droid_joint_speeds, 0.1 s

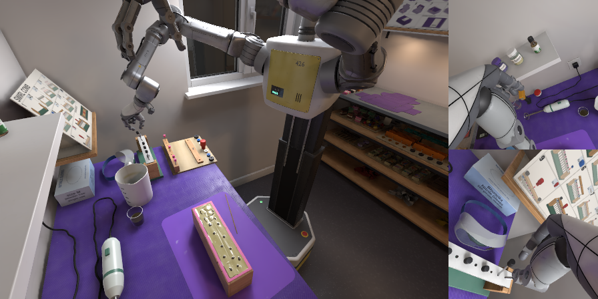R joints 102 71 -125 93 -114 59 -107, 622 -478 195, -21 -30 -93, 89 -46 -4, 8, tips 16 33 134, 17 68 135, 6 47 80, -11 43 72. L joints 110 38 -62 88 78 -98 72, 676 -6 606, 0 0 -100, -100 0 0, 104, tips 9 10 133, 25 -112 135, 6 -113 135, -11 -113 131. Torso joints 882. Base. Camera 893 461 687, -54 -61 -58, -74 67 -1

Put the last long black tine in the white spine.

[-0.01, -0.06, -0.01, -0.03, 0.00, 0.06, 0.01, 0.91, 0.000, 0.000, 0.000, 0.000, 0.000, 0.000, 0.000, 0.000, 0.000, 0.000, 0.000, 0.000, 0.00, 0.00, 0.00, 0.00, 0.00, 0.00, 0.00, 0.00, 0.000, 0.000, 0.000, 0.000, 0.000, 0.000, 0.000, 0.000, 0.000, 0.000, 0.000, 0.000, 0.000, 0.000, 0.000, 0.00]
